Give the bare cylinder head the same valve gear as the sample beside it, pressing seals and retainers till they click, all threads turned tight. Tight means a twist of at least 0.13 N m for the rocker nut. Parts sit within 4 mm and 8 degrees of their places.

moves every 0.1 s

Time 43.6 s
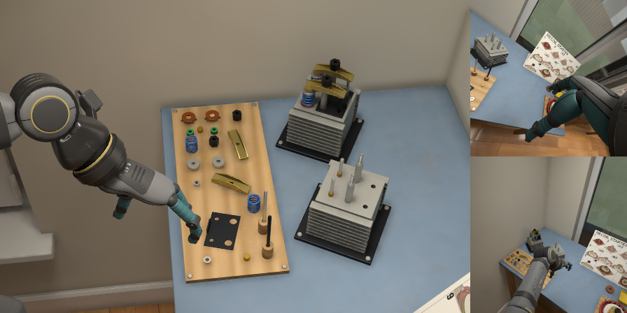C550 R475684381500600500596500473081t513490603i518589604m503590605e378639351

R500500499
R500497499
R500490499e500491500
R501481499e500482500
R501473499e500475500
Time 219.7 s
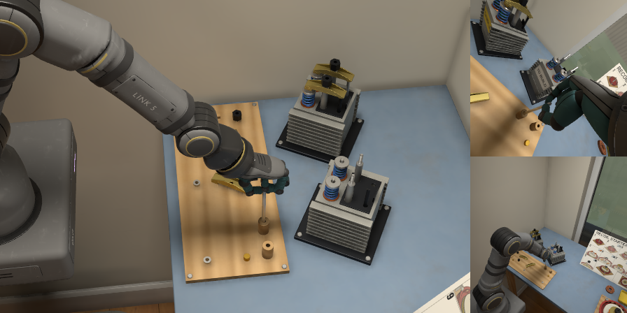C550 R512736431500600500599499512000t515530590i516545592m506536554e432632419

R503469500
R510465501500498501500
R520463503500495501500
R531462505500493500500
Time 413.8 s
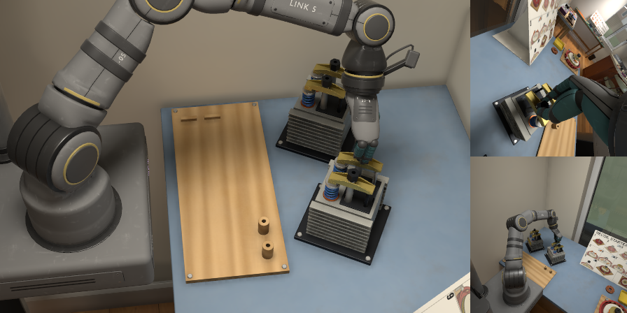C550 R551723442503599512483512402005t514527604i515551606m505537553e475654456

R499499500500564501500
R499499500501564501500t503512496m500501499
R499499500501565500500
R499499499501553500500
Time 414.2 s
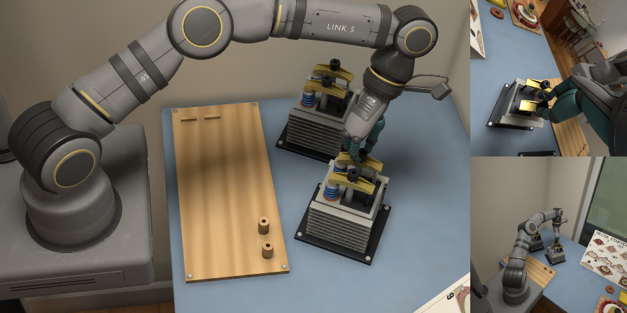C550 R551723442510599506418512444006t515526604i515551606m505538552e488666449

R500499499501531500500
R500499499501512500500
hold
hold
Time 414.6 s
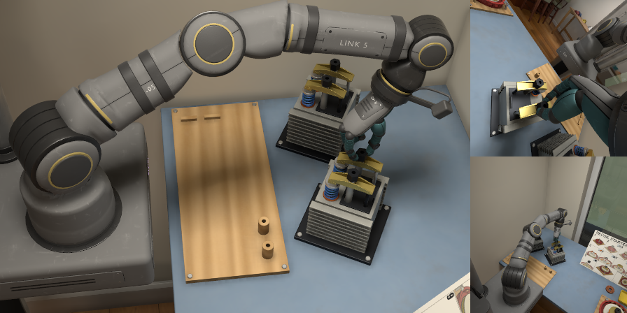C550 R550723442511599504406512468006t515526604i515550606m505538552e491668446

hold
hold
hold
R501498498
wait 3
R500499498500499500500t502507498i500493497
Rt501500500i500499500
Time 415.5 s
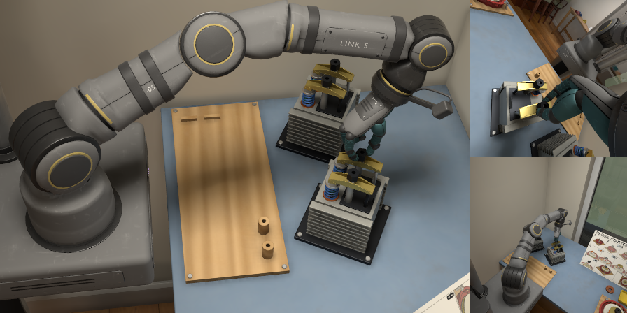C550 R550723442511599504406512468007t514525604i514551606m505538552e491668445

R500498499500498500500t500499500i500501500
R501498499500494500500t500499500i500502500
R501499499500476500500t500498500i500502500
R501500498500456500500t500497500i500502500
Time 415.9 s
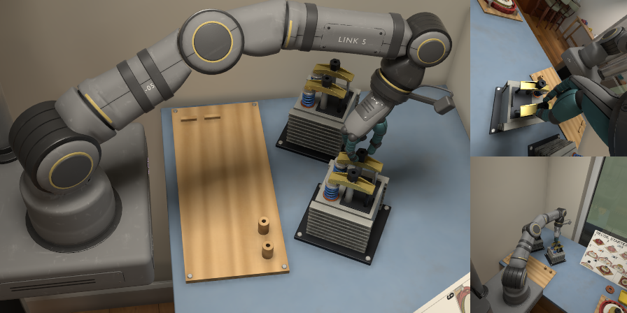C550 R551723442511599505410512459009t514524604i514553606m505538552e491668446

R500500499500440500500i500504500
R500499499500434500500t500499500i501503500
R500499499500432500500i500503500m500500501
R500499499500431500500t499500500i499502500m500499505
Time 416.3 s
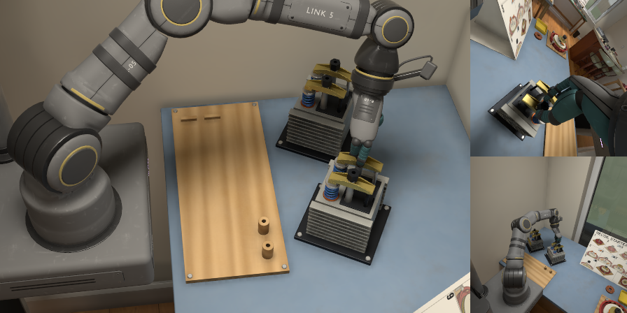C550 R551723442503599512473513405013t514522604i515557606m505538553e479658454

R501499499500431499500i498501499m500498506
R501499500500431499500m500498506
R501500500500431499500m500500505
R500501501500431500500m500501504
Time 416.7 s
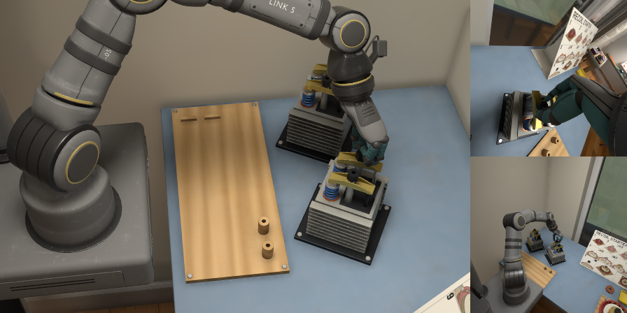C550 R551723442493599511554513417013t513522604i513558605m505536560e467644451

R500500501500432500500m500500502
R500500501500432499500i500499500m500500502
R501499500501435499500
R501499500501438499500
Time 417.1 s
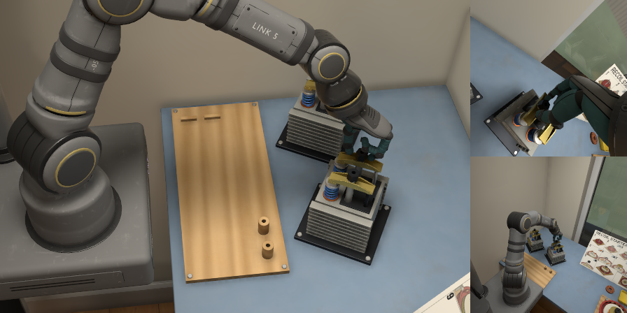C550 R551723442487599503596513474013t513522604i513558605m506536562e463634436

R501498500501440499500
R501498500501441499500
R500498500501439500500
R500498501501436500500
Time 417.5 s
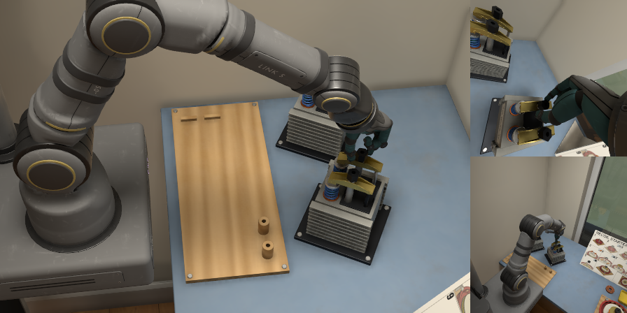C550 R551723442489599491583513554013t513522604i513557605m506536562e467634421

R500499501502433501500
R500499501502432501500e533524478
R500499500502442501500
R500499500502464501500
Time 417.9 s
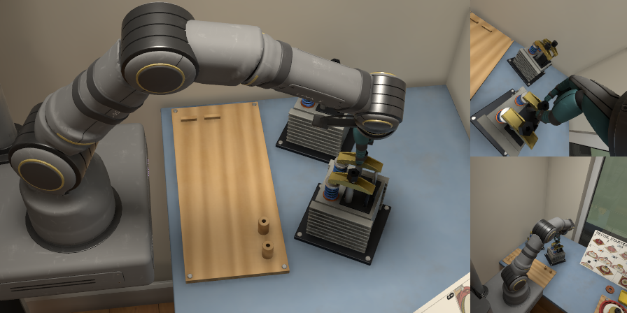C550 R551723442498599487521513597013t513522604i513557605m506536562e477641412

hold
hold
hold
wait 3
R500501500
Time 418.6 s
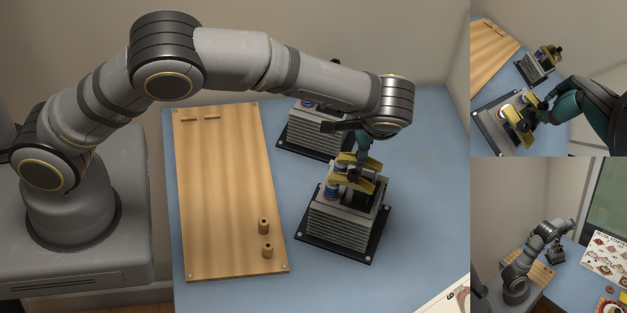C550 R551723442498599488515512598013t513522604i513557605m506536562e479643411

hold
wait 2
Rt499502500i499499500
Rt500505500i500496500
hold
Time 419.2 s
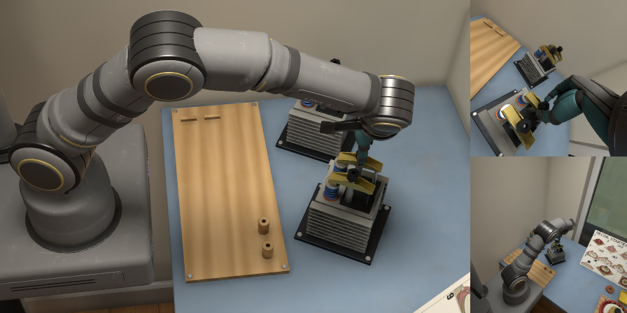C550 R551723442498599488515512598011t513523604i513556605m506536562e480643411

Rt500504500i500496500
Rt499504500i500496500
Rt499500500i500499500
Rt500509497i501492497m500500499
Rt502518493i503482493m500500497
R500500500500503500500t503526489i504476489
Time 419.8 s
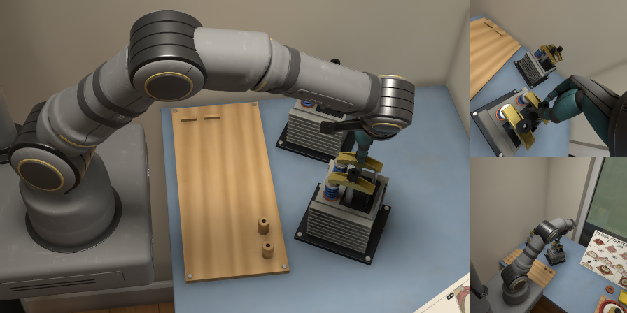C550 R551723442498599488515512598005t513527604i513552605m506536561e480643411

R500499500500520500500m500500497
R500499500500542500500i504476489m500500497
R500499500500559500500
R500499499500565500500t505525489i502477489m500500497
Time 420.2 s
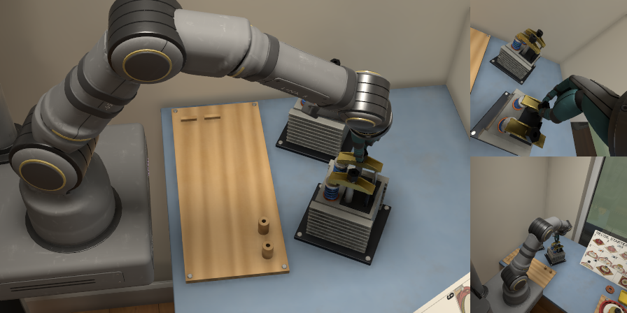C550 R551723442492599491561513578003t510528604i515551605m506537557e474638414

R500499498500564500500t507525489
R500500498499562500500
R500500498499560500500m500500498
R500500498499559500500
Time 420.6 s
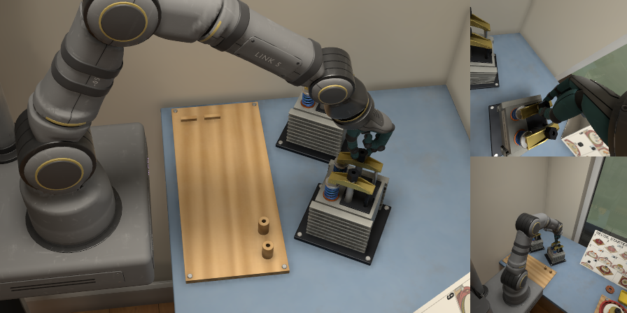C550 R551723442487599499598513514003t511529604i514552605m506537555e466633425

R499500498499559499500
R499500498499562499500t507524489m500501498
R499499498499564499500
R499499497499564500500e505525548
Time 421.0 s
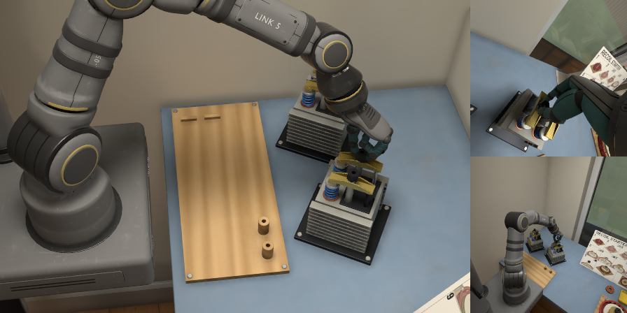C550 R551723442490599509581513443004t513528604i514552605m506537553e463636441

R499499498498561500500
R498499498499557501500
R498499499499552500500
R498499499500546500500
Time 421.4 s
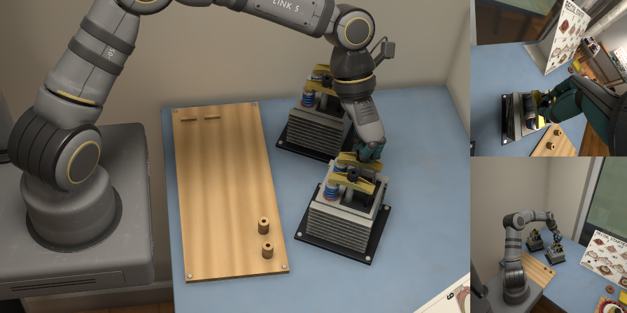C550 R551723442497599512526513404004t512528604i514552605m506538553e468646453

R498499499499540500500
R498499499500535501500
R498499499500527501500t509525489
R498499499500516501500
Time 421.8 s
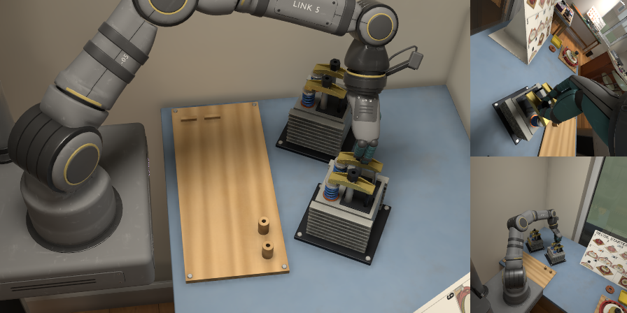C550 R551723442502599512486512402004t509528604i515551605m506538553e474654456

hold
Rt512525488
hold
hold
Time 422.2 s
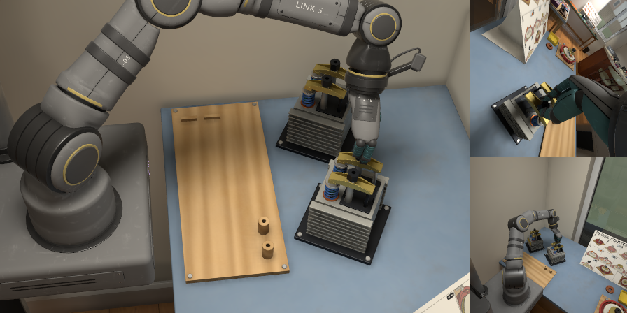C550 R551723442502599511483511402004t509528604i515551605m506538553e475655456

R498499499501508500500
R498499499501516500500t513526488
R498499499501521500500
R498499499501519500500
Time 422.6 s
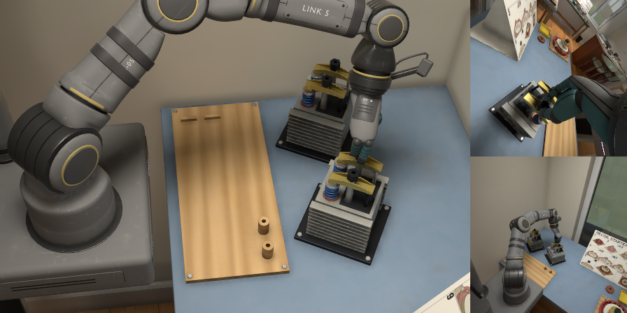C550 R551723442504599511469512406004t510528604i515551605m506538553e478657455

R498499499501513501500
R499499500
hold
Rt514526488i502478490
hold
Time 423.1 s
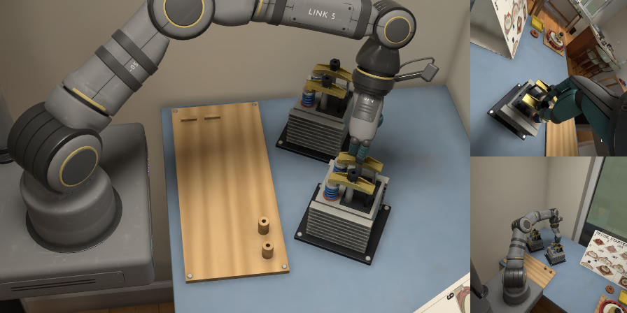C550 R551723442505599511458512410004t510528604i515551605m506538553e480659455

R499499499500501500500
R499499499500508500500
R499499499501516500500t515527487i502477489
R499499499501520500500
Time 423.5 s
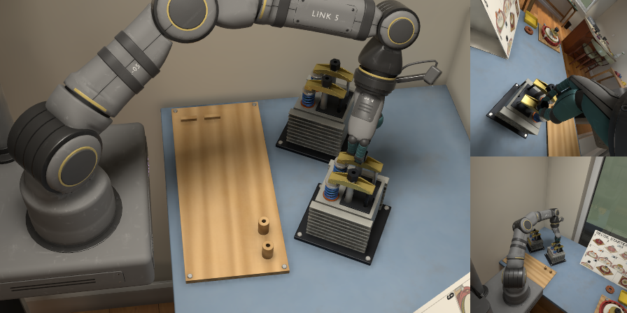C550 R551723442506599510448512415005t511527604i515551605m506538553e481660454

R499499499501519500500
R499499500501513500500i503478490
hold
Ri504481492
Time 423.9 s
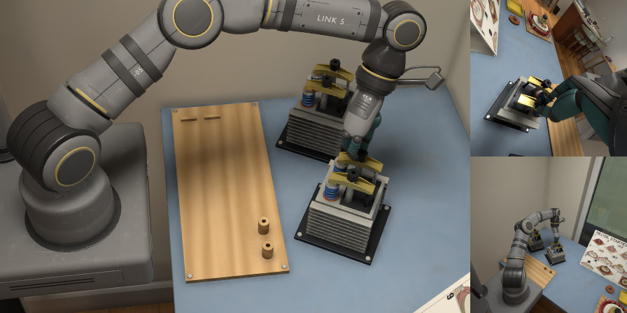C550 R550723443507599510437512424002t516529604i513550604m506537553e484663453

Rt509525488
hold
Rt507519492i502485494
Rt503507498i501495498
Rt500499500i500501500
Rt501499500i500501500
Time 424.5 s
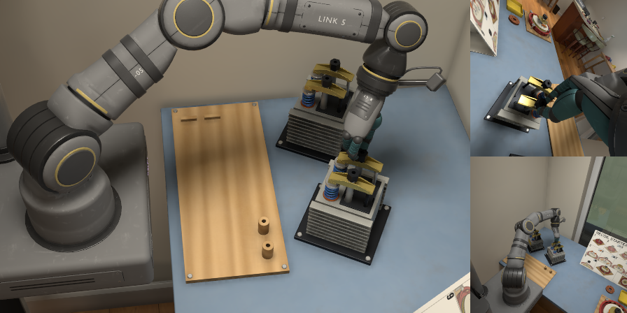C550 R550723443507599510436512424004t514528604i513551604m506537553e484663453

Rt502499500i500501500
Rt503499500i500502500
Rt502495499i500505500m500500501
Rt500495499i500507500m500500502
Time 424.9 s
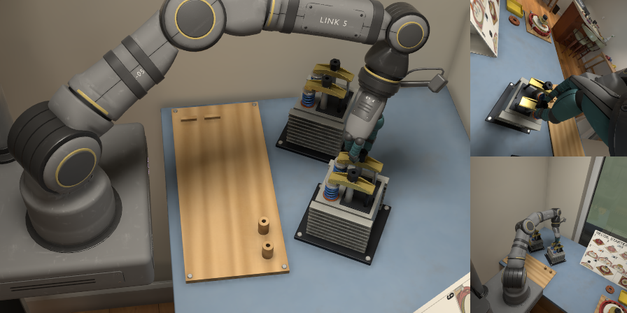C550 R550723442508599510436512424010t515523605i513554605m506537553e484663452

Rt498495500m500499507
Rt498498500i500502500m500499507
R500499499i500499501m500499506
R500494499t499501500m500500504
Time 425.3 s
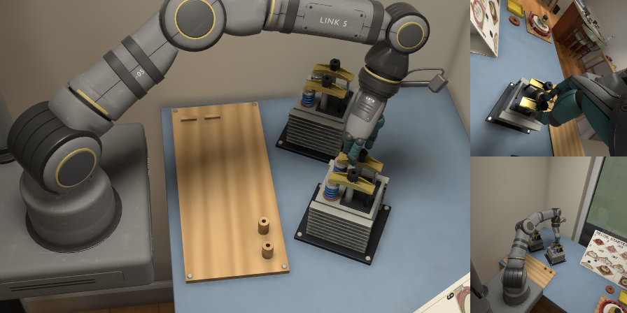C550 R550723442508599510436512424016t514519604i513559605m506536559e484663452

R500487499
R500480499500499500500
R499476499500497500500
R496476498500491500500
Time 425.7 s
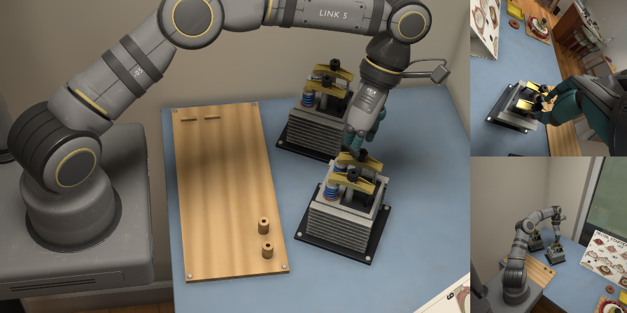C550 R550717442508599510437512423015t513520604i513558606m506536562e483661452

R494477498500486500500
R491478498500482500500
R489478498500481500500
R485480497500480500500
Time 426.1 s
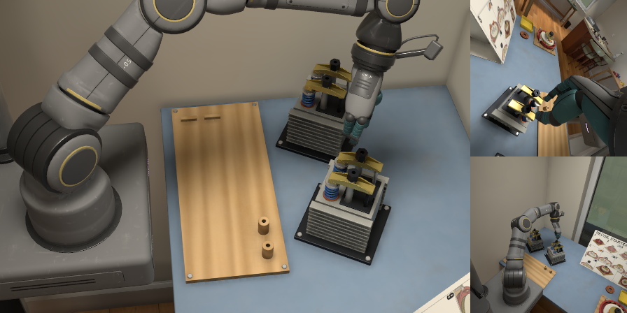C550 R548710442506599511451513414015t513520604i513558606m506536562e477653453

R481483497500479500500
R479486496499480500500
R479487497499480500500
R481489496500482500500
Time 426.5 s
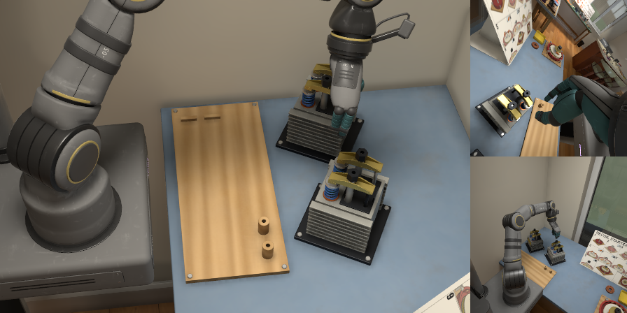C550 R540704441503599512477512403015t513520604i513558606m506536562e465643452

R484490497500484500500
R487492497500487501500
R489492498500489501500
R491494498500492500500
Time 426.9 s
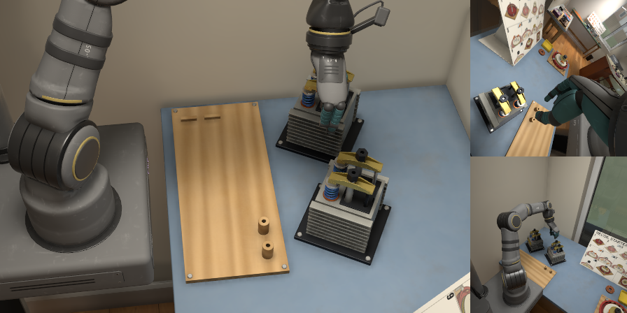C550 R535700440501599512495512401015t513520604i513558606m506536562e457637447

R494496498500494500500
R497498499
hold
hold
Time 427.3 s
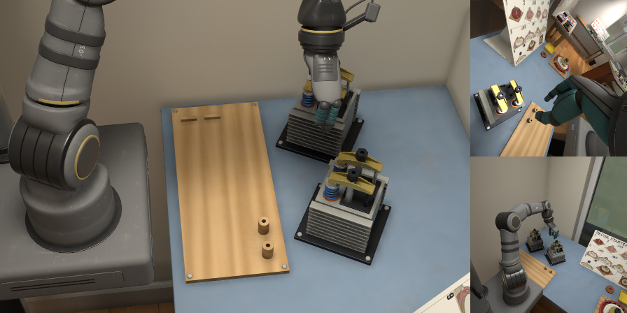C550 R533699440500599512500512401015t513520604i513558606m506536562e455635445

hold
hold
hold
hold
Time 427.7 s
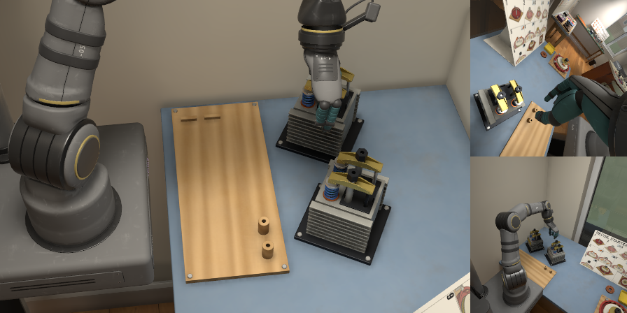C550 R533699440500599512500512401015t513520604i513558606m506536562e455635445

hold
hold
hold
hold
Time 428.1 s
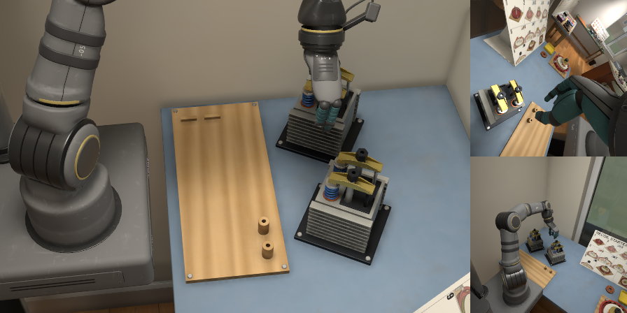C550 R533699440500599512500512401015t513520604i513558606m506536562e455635445

done
